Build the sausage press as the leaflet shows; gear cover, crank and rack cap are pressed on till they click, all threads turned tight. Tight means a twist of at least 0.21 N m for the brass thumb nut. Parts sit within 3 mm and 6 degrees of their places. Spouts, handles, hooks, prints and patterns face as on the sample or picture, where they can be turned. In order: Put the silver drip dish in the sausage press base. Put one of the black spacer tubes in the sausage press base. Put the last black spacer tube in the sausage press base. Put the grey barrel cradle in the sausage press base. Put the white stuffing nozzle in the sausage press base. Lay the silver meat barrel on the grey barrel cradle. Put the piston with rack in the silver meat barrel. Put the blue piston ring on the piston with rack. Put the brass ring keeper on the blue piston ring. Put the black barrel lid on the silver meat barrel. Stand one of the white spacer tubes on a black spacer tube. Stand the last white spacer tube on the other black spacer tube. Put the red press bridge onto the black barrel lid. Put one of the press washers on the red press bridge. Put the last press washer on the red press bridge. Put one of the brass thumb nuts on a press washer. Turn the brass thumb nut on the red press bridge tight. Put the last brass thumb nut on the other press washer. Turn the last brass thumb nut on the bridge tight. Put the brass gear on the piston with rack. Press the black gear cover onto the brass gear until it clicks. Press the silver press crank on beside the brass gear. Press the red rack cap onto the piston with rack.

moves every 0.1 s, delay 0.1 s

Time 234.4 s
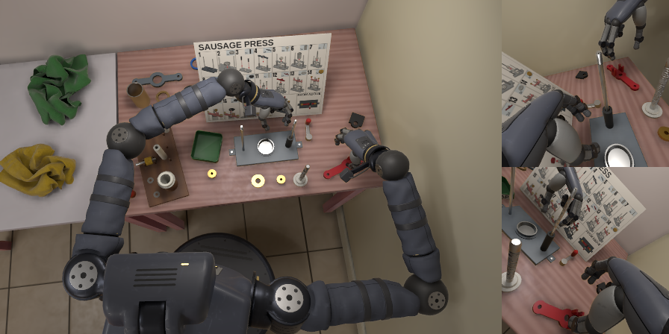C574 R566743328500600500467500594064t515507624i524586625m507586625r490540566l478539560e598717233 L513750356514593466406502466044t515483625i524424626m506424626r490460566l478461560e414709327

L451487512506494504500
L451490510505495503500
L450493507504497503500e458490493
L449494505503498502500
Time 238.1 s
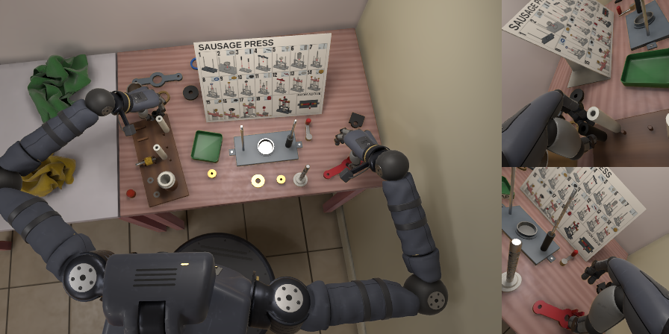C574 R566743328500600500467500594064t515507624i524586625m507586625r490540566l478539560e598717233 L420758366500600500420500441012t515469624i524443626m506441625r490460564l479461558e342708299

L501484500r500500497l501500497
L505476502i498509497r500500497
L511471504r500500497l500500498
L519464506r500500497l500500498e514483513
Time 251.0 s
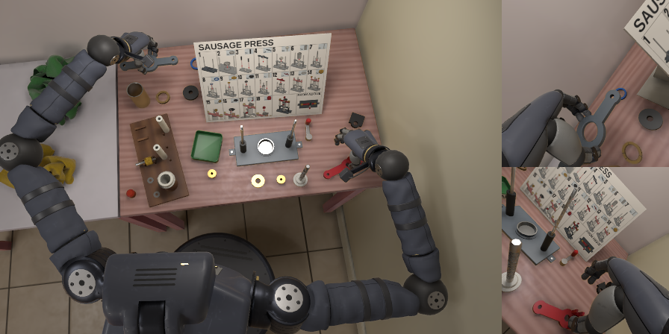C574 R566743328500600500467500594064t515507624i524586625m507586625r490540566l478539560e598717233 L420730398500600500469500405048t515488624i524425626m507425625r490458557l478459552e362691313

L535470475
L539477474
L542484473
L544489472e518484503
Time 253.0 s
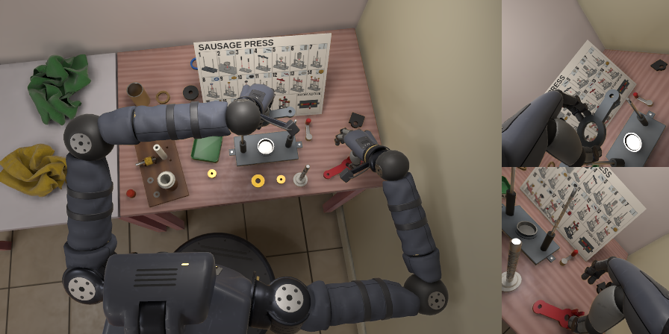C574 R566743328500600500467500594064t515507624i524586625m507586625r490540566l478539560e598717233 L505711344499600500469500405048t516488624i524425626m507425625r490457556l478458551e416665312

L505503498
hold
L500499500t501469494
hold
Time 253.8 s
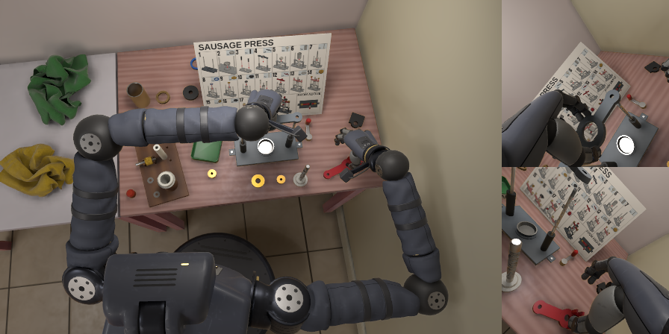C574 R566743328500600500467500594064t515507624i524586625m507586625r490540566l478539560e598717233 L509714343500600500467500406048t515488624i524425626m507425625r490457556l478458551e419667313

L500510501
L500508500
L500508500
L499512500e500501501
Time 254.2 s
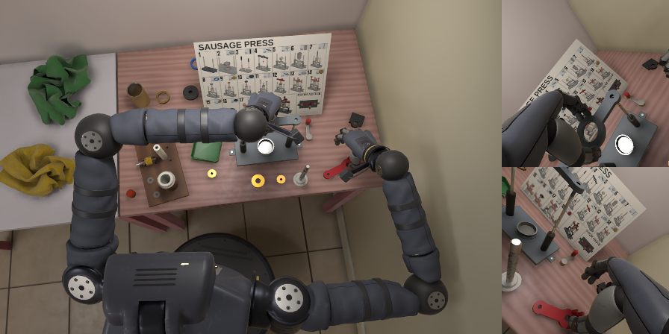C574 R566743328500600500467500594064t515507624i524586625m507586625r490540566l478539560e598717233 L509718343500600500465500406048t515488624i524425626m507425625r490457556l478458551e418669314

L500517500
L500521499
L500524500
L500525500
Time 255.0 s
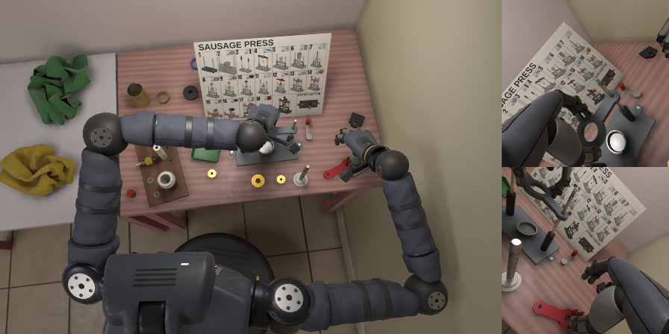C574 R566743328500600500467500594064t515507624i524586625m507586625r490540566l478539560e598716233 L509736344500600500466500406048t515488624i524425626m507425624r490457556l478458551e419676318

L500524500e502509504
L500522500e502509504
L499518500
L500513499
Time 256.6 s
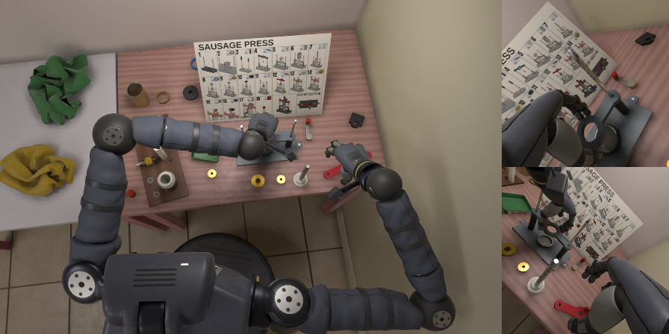C574 R555731313500600500467500594068t515505624i524589625m507589625r490540566l478539560e598712225 L509751344500600500465500406056t515492624i524421626m507421625r490457556l478458551e421681320

R457484476500501500500 L489478507m500488500r500502507l501502505
R453490483500502500500 L486473513500501500500t500502500r500500504l500500503
R450498492499503500500 L486474523r500500504l500499503e483492498
R448504498499503500500e491504560 L485478533500502500500r500500502l500500502e485496500
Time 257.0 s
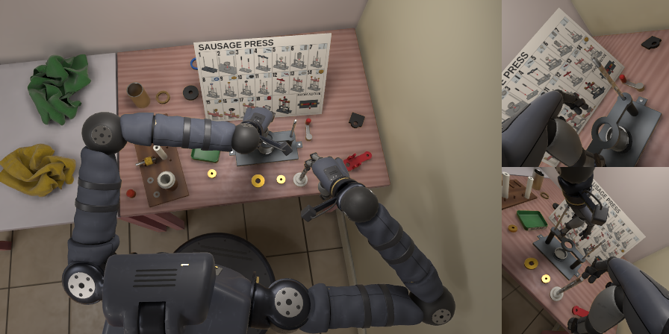C574 R535724302500600501469499595068t515505624i524589625m507589625r490540566l478539560e598713237 L504741348500600500465500406079t515501624i524407626m507407625r490459563l478460556e414677319

R448508502500503501500 L480480537500502500500r500500502e481499501
R448509504500503500500 L471482535500502500500e475501502
R447510504500503500500 L461485526r500500502l501500501e466500500
R447510504500503500500 L453488518r500501501e459498497
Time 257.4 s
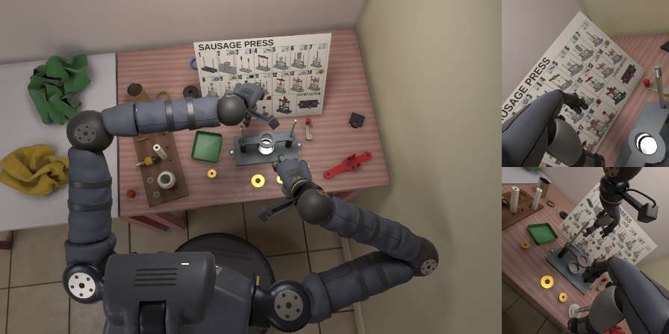C574 R515727303500600500473500596068t515505624i524589625m507589625r490540566l478539560e592713258 L496734361500600500462500407079t515500625i524406626m507406625r490459565l478460558e407677320

R448510504500503500500 L449491512r500501501
R449510504500503500500e458483550 L448492509l500501501
R448510504500503501500e458471540 L448492508
R448510504500503501500e455472536 L447493508
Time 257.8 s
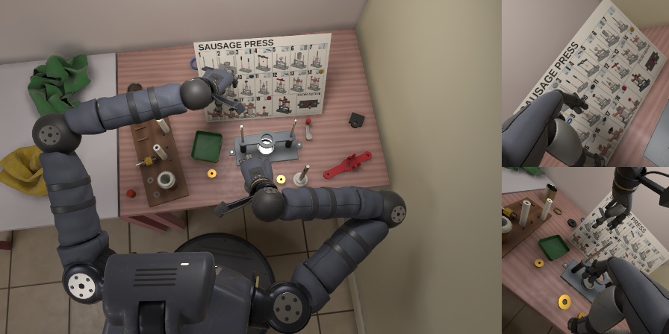C574 R493731305501600500477500597068t515505624i524589625m507589625r490540566l478539560e575709284 L475730368500600500462501407079t515500625i524406626m507406625r490460566l479460559e389677318

R449510504500503500500e450475533 L447497509
R449510505500503500500e448476528 L448500511
R449510504501503501500e446483524 L448504512
R449510504501503501500e445484519 L449508512
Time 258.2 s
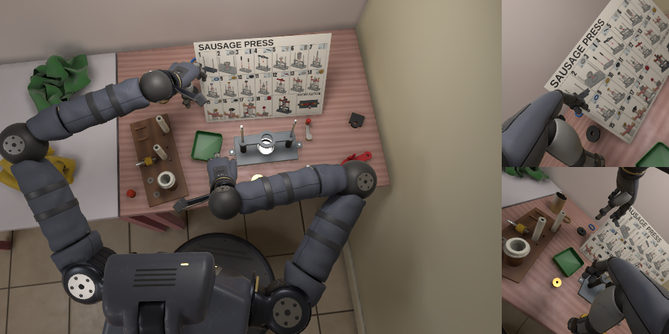C574 R471736307501600499481501598068t515505624i524589625m507589625r490540566l478539560e555697298 L453728372500600500462501407079t515500625i524406626m507406625r490460566l478461559e370680313

R450510504500503500500e446483514 L450513512
R452510504500503500500e448490511 L451517512500501500500
R456512504e453499508 L453521513
R461514504501502501500e459497504 L454524514
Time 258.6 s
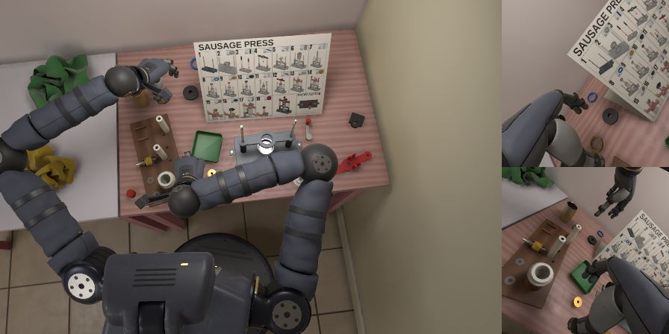C574 R447741310501600500486500599068t515505624i524589625m507589625r490540566l478539560e526692307 L429734378501600500461501408079t515500625i524406626m507406625r490460566l478461559e354688306

R468516505e466492500 L456526514500501501500
R474517505500501501500e474497500 L458524513
R481514503 L464521511
R488509502 L471517509
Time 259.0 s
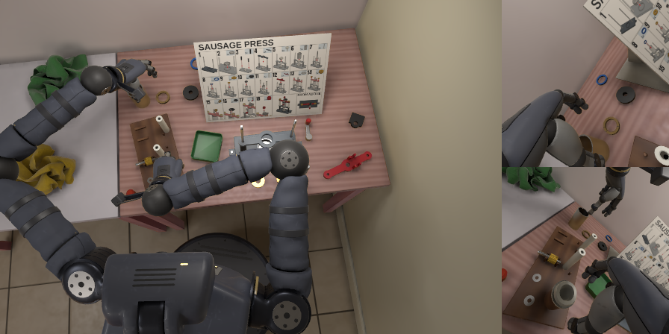C574 R434748312500600500488500599068t515505624i524589625m507589625r490540566l478539560e514691307 L410745384500600500460500408079t515500625i524406626m507406625r490460566l478461559e347695301

R495505501 L480512506
L487508504
hold
hold
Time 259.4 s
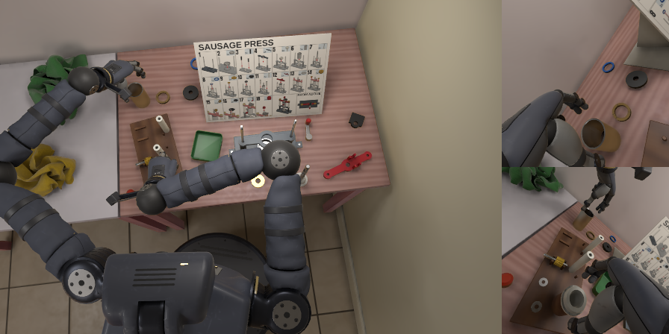C574 R432750312500600500488500599068t515505624i524589625m507589625r490540566l478539560e513692307 L402750387500600500460500408079t515500625i524406626m507406625r490460566l478461559e345698300

L500500500
hold
R500500500t500504500i500495500m500496500
R500505500t500505500m500495500
R499510500t500505500i500495500m500495500
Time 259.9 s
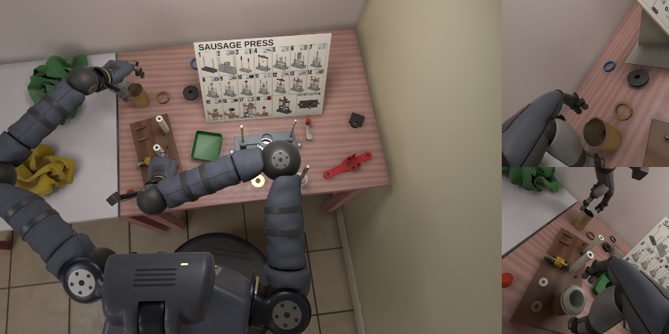C574 R432750312500600500488500599064t515507624i524586625m507587625r490540566l478539560e513692307 L402750387500600500460500408079t515500625i524406626m507406625r490460566l478461559e345698300

R499512499t500504500i500495500m500495500
R500510499t500504500i500495500m500495500
R500506500t500504500i500495500m500495500
R500502500500501500500t500504500i500495500m500495500
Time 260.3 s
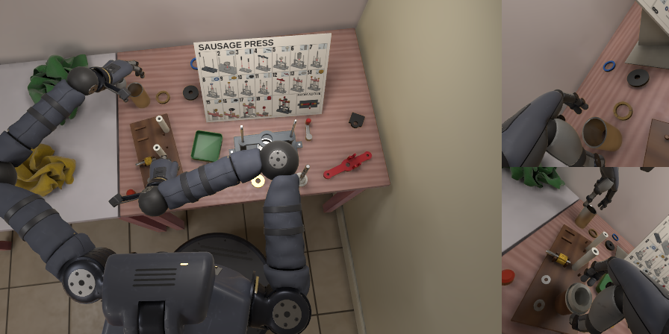C574 R431754312500600500488500599053t515512624i524580625m507580625r490540566l478539560e512694308 L402750387500600500460500408079t515500625i524406626m507406625r490460566l478461559e345698300

Rt500504500i500495500m500495500
Rt500504500i500495500m500495500
Rt500499500i500495500m500495500
Rt500503500i500499500m500498500
Rt500508499i499498500m500498499r500500498l501501498
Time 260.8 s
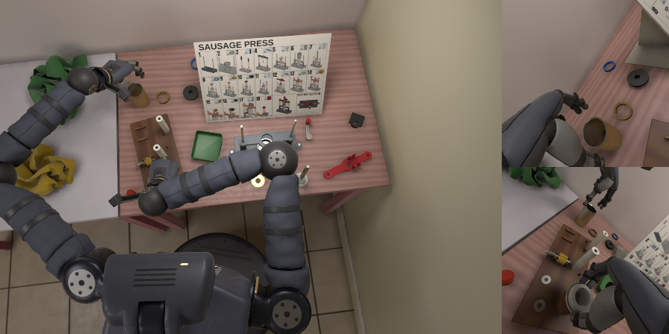C574 R431754312500600500489500599044t515515625i524574625m506574626r490540566l478539560e512694308 L402750387500600500460500408079t515500625i524406626m507406625r490460566l478461559e345698300

Rt500510499i499497500m500497499r500500497
Rm500496499l501500497
Rt501508499i500495499m500495499r500501498l500500498
Rt501509499i500494499m500494499r500501498l500500498
R500500500t501511499m500493499r500501498
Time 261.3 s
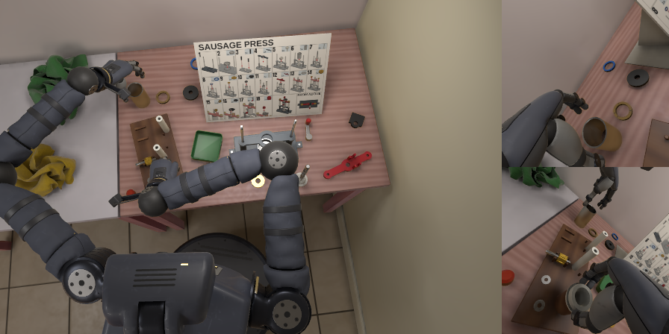C574 R431754312500600500489500599041t515517624i524573625m507574626r490541562l479539556e512694308 L402750387500600500460500408079t515500625i524406626m507406625r490460566l478461559e345698300

Rt501512498i499494499r500501498l500501498
R500499500t501514498i499493499m499492498r500501498
R500493500t501515497m499491497r500501498l500501498
R500485500t501516497i499492498r500500498
R500475500t501517497i499491498m500490497
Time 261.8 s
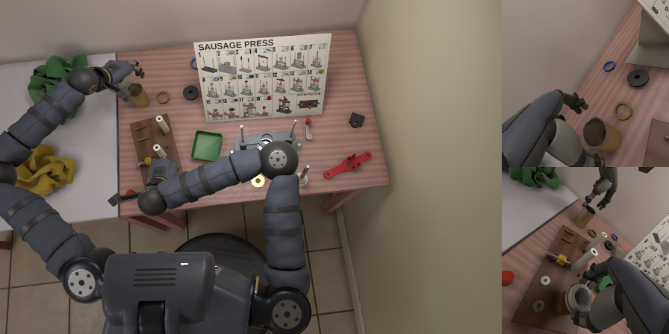C574 R431751312500600500489500599040t515518624i524573626m506574626r490542559l478541554e512693307 L402750387500600500460500408079t515500625i524406626m507406625r490460566l478461559e345698300

R501469500t501518497i499490498r499500498l500500499e503480495
R501466500t502520496m500489497r499501498l500501499e503468490
R502467500e505460486
R512474502t502522495i499489498m500488496r500501498l500501499e514465486
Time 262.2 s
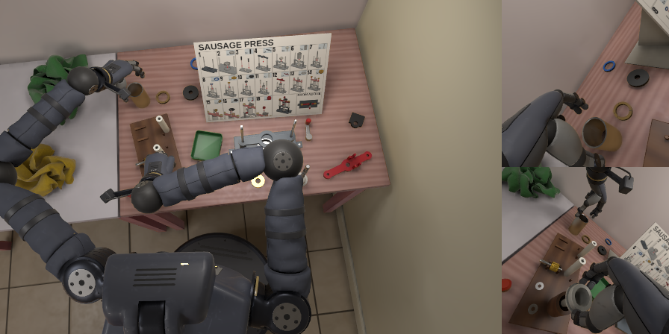C574 R432738312500600500489500599040t515518624i524573625m506573626r490542557l478541552e514681304 L402750387500600500460500408079t515500625i524406626m507406625r490460566l478461559e345698300

R524481504e527479491
R537485507e540492494
R546485509e548497493
R549484509
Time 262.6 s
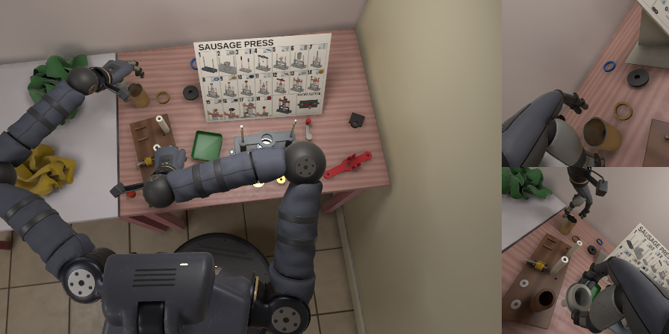C574 R446730315500600500489500599040t515518624i524573626m506573626r490543556l478542552e529675300 L402750387500600500460500408079t515500625i524406626m507406625r490460566l478461559e345698300

R549484508e552507489
R549485509e550510487
R549486510
R549485509
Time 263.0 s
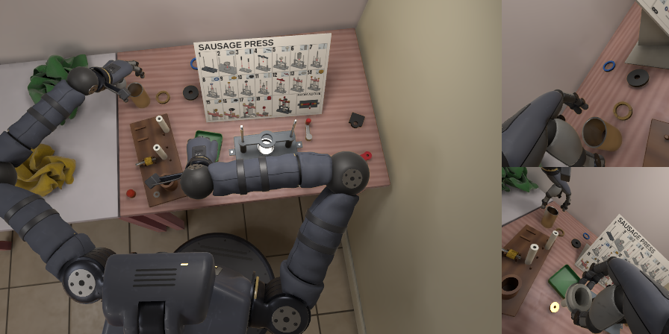C574 R467724319499600500489500599040t515518624i524573626m506573626r490543556l478542552e552678294 L402750387500600500460500408079t515500625i524406626m507406625r490460566l478461559e345698300

R548485509
R548486510
R548489513
R546498519
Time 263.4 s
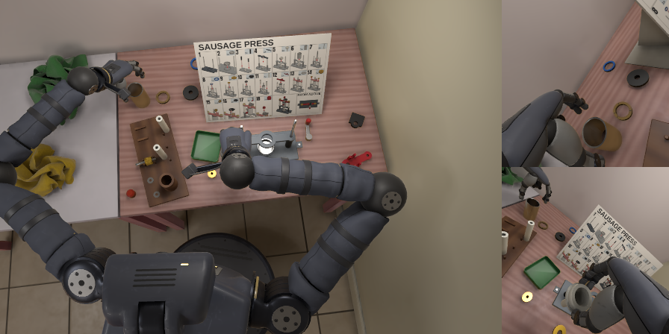C574 R488718323500600500489500599040t515518624i524573626m506573626r490543556l478542552e570683282 L402750387500600500460500408079t515500625i524406626m507406625r490460566l478461559e345698300

R541506526e526516480
R534516531
R527521533
R520522529
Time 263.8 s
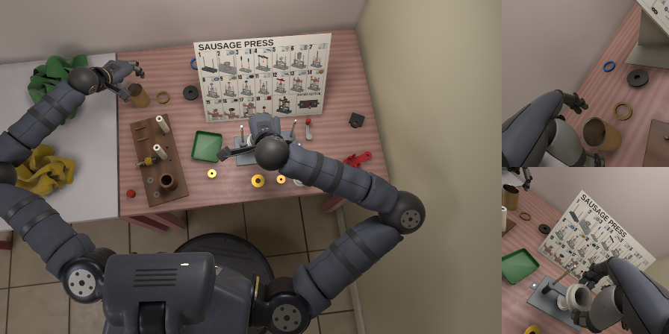C574 R502723333500600500489500599040t515518624i524573626m506573626r490543556l478542552e577689277 L402750387500600500460500408079t515500625i524406626m507406625r490460566l478461559e345698300

R515518524
R510513517
R506508510
R503504505
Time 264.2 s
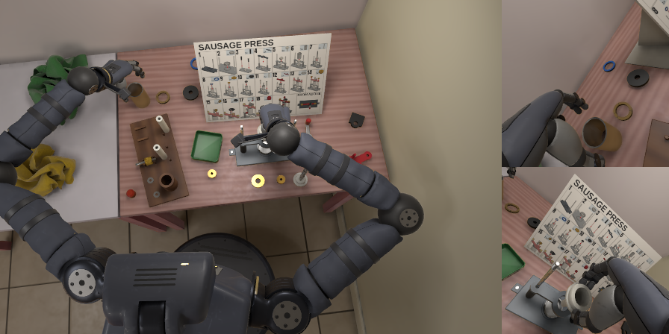C574 R508730343500600500489500599040t515518624i524573626m506573626r490543556l478542552e580695277 L402750387500600500460500408079t515500625i524406626m507406625r490460566l478461559e345698300

hold
hold
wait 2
R500506499502500498500
R500513499503500497500
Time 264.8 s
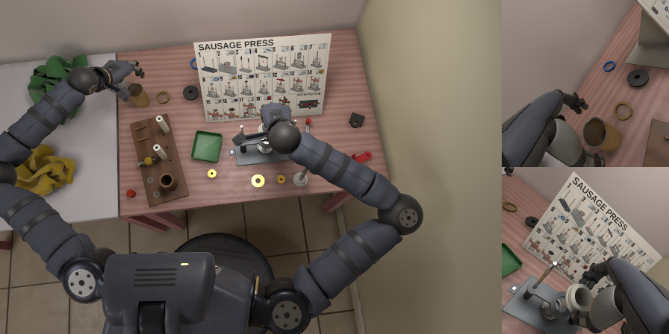C574 R509730343500600500489500599040t515518624i524573626m506573626r490543556l478542552e580696277 L402750387500600500460500408079t515500625i524406626m507406625r490460566l478461559e345698300

R500522499
R500528500e502510500
R500528500e502510500
R500522500501500500500e503509499
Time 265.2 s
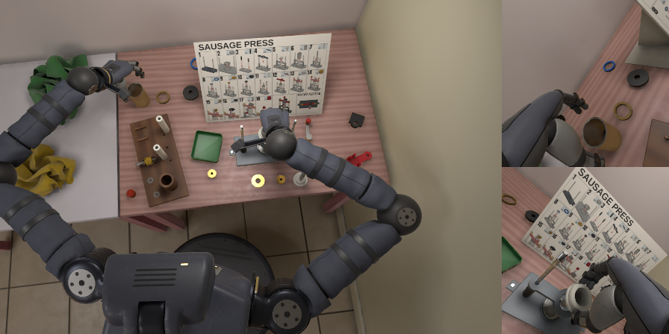C574 R509739343503600503489498599040t515518624i524573626m506573626r490543556l478542552e580699277 L402750387500600500460500408079t515500625i524406626m507406625r490460566l478461559e345698300

R500515499
R500511499
R500508500
R500507500
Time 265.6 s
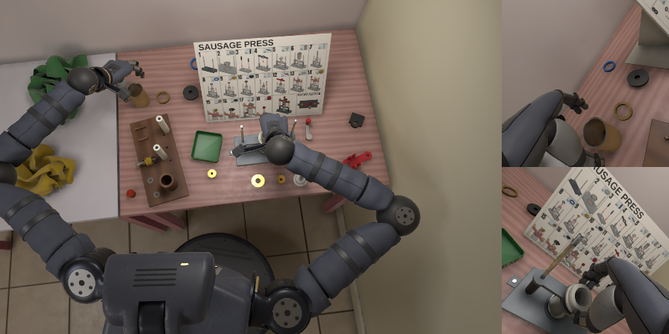C574 R509747343503600503489497599040t515518624i524573626m506573626r490543556l478542552e581702277 L402750387500600500460500408079t515500625i524406626m507406625r490460566l478461559e345698300

hold
hold
hold
Rt501511498i499494499m500494498 L500504500t500496500i499504500m500505500
